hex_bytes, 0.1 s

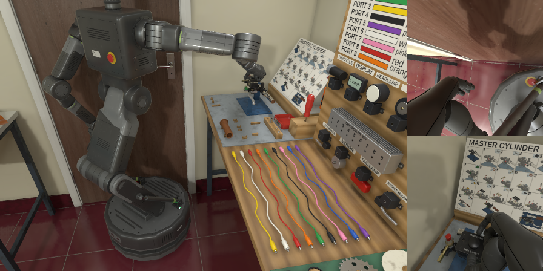R 270 516 1388, -8 85 51, 99 0 16, 25, tips 16 18 108, 17 73 108, 7 45 63, -11 43 56, -22 41 51. L -603 952 1264, 38 83 -41, 71 -54 -45, 96, tips 15 12 123, 21 -106 124, 4 -106 125, -13 -107 122, -28 -104 102. Base. Camera 1484, 0 54 84, 100 0 0

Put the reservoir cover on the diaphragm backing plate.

7F9807810800800800E56800800800800800800800800800800800800800800800800800800800800800000800800800800800800800800800800800800800800800800800800
